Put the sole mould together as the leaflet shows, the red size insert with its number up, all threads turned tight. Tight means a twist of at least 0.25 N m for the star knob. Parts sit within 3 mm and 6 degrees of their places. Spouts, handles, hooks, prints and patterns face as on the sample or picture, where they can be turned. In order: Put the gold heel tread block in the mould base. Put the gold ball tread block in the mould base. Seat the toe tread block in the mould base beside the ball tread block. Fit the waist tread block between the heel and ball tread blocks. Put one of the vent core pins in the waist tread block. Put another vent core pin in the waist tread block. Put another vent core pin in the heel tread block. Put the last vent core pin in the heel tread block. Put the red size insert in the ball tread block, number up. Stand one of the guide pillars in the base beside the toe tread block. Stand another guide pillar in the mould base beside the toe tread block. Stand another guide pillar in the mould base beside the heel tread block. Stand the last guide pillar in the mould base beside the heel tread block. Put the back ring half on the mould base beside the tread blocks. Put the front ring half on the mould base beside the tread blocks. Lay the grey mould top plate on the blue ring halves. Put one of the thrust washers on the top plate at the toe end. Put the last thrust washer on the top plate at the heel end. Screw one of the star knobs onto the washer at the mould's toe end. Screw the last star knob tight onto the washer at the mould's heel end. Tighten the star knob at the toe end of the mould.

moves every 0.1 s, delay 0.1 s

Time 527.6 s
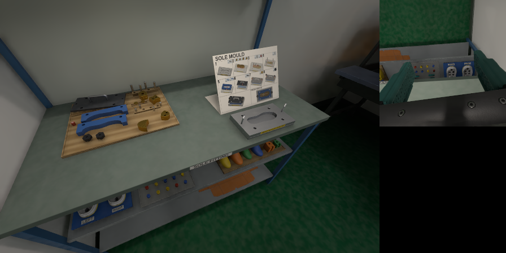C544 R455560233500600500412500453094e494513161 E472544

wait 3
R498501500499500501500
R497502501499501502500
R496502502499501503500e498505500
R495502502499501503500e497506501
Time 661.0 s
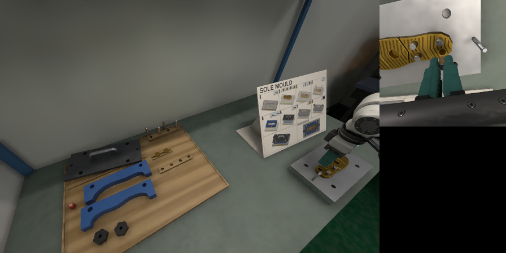C542 R624616327500600500412500452010e647515256 E465542

R501508497
R501507498
R501506499
R500508500
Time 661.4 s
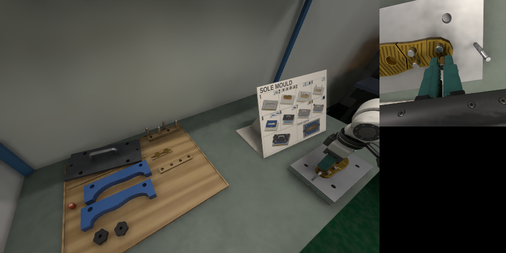C542 R624620326500600500412500452010e648517255 E465542

R500511500
R500512500
R500514500
R500515500e500509504
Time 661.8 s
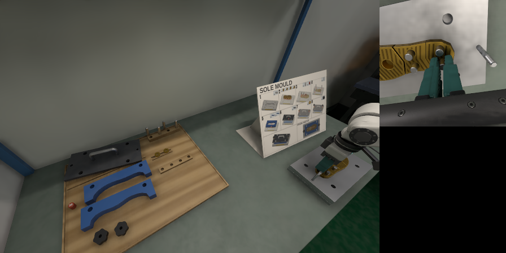C542 R624624326500600500412500452010e648520256 E465542

R499517499e500510504
Re500510503
hold
hold
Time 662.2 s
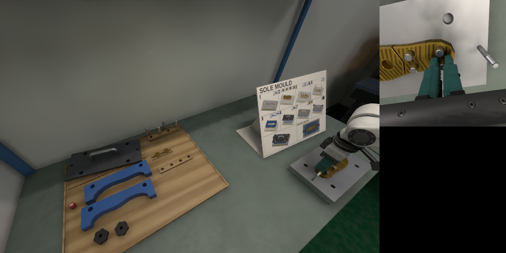C542 R624623326500600500412501452010e648520257 E465542

hold
R499509499
R499502499500500501511
R499501499
R500500499
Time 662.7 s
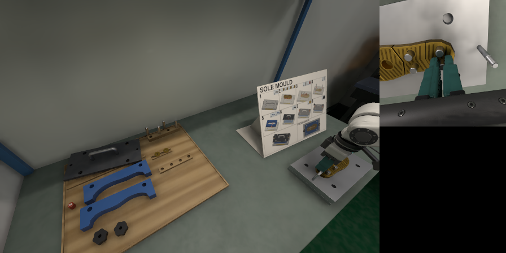C542 R624623326500600500412500452010e648519256 E465542

hold
hold
R500500500
R500499500500500500512
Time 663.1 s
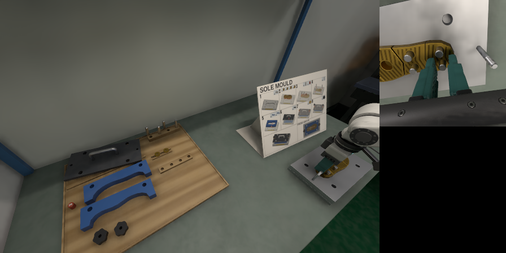C542 R624623326500600500412500452021e648520256 E465542

R499492500
R496485501
R485483503
R471485506
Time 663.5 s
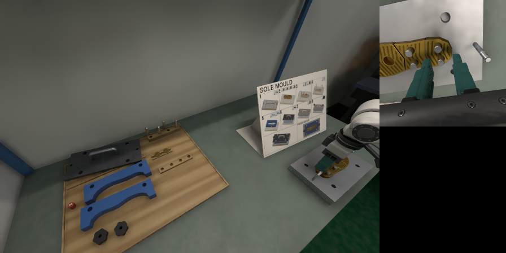C542 R623619326500600500412500452033e648518255 E465542

R456490510499499499500e491493526
R445494512e488496534
R439497513500499500500e485503539
R438500513500499501500e484508539
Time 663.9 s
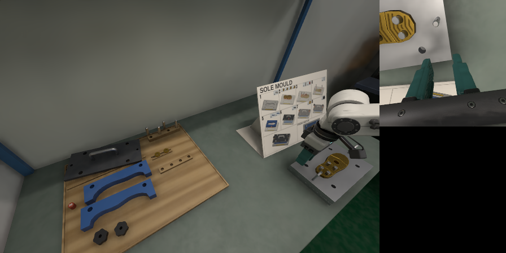C542 R603615330501600500413500451033e644515265 E465542

R437501511500499501500
R436502508500499500500
R437501504
R437502501500499500500e473510539
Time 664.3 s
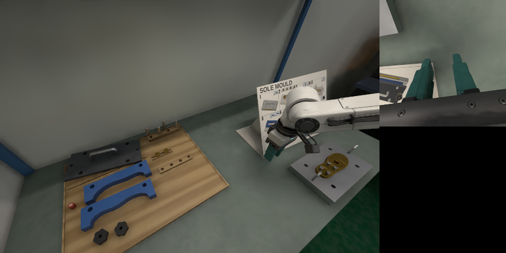C542 R575616335500600500413500450033e636519282 E465542

R437502496500498501500e469509538
R437502493e467511536
R438501490e463513535
R438501487500499500500e460513534
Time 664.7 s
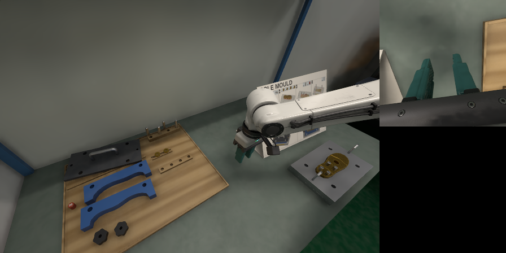C542 R548617333500600500414500449033e623523299 E465542

R438501484e458513532
R439502482e455511530
R440502480500499501500e452511526
R440502479
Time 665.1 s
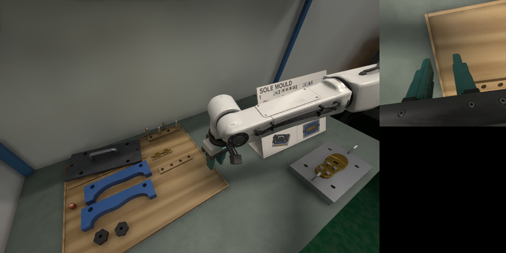C542 R522618325500600500415500448033e604530313 E465542

R440501479500499500500
R441499480
R440502480500499500500e440509514
R440502480e439507510
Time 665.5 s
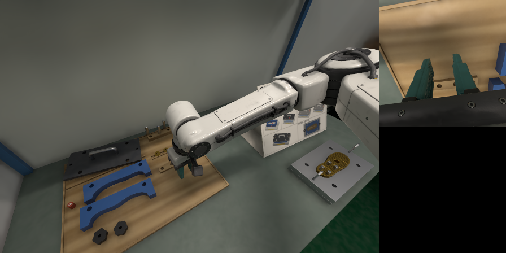C542 R496617316501600500415500447033e581533322 E465542

R440502481501499501500e440509505
R440502482500498501500e439510500
R439500483e438508496
R439502483e439508492
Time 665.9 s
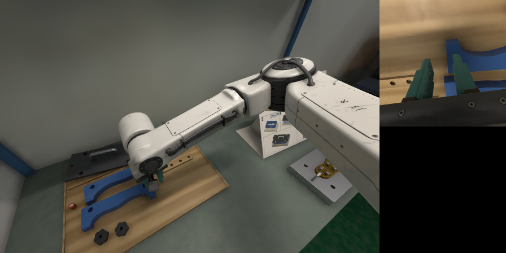C542 R470620308500600500417500445033e555539325 E465542

R439501484e441508488
R438500486501499501500e440506483
R438502487e442504479
R438502488500499500500
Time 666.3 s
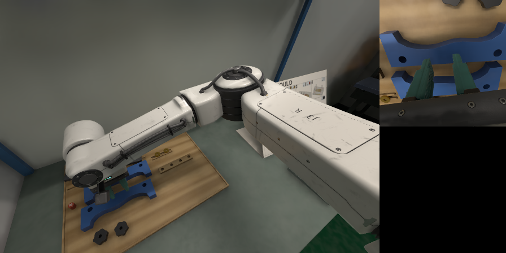C542 R443620302500600500417500444033e528541319 E465542

R439501488500498500500
R440500489
R448501492e453503464
R459501495e461501467
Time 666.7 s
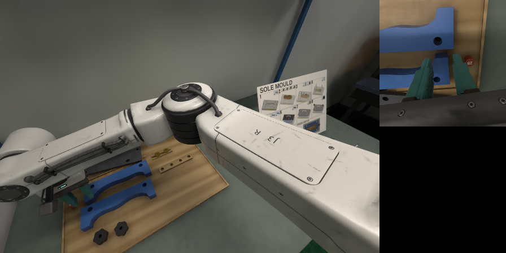C542 R417621296501600499418500443033e504544306 E465542

R473499497
R484499499
R493500500
R498500500500499501500
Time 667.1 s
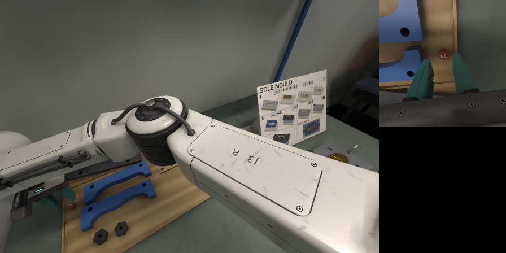C542 R407621295501600500418500443033e491544295 E465542

hold
hold
R501506501500501500500
R501512501500503500500
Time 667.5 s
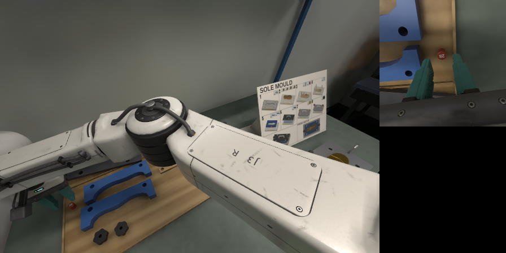C542 R407621295500600500419500442033e491545294 E465542

R501515500
R500513500501502500500
R500512500
R500510500500500500467
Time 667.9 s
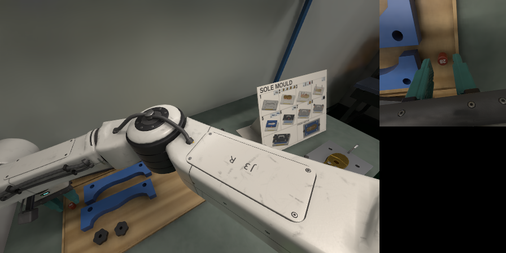C542 R407627295500600500417500445033e491548293 E465542

R501505500
R500501500
hold
hold
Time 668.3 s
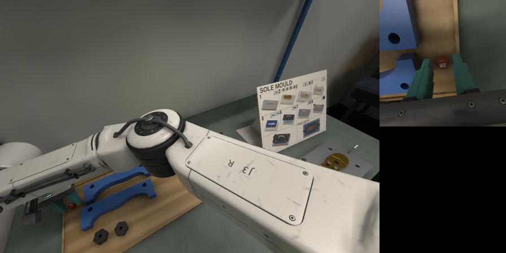C542 R407629295500600500417500445029e490550293 E465542

hold
hold
hold
R500498500
R501491500
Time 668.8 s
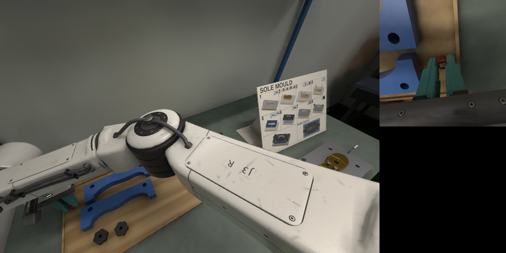C542 R407629295500600500417500445015e490550292 E465542

R503482500e504487508
R511473502e511481517
R521469503e523480526
R538473507500501500500e537482536
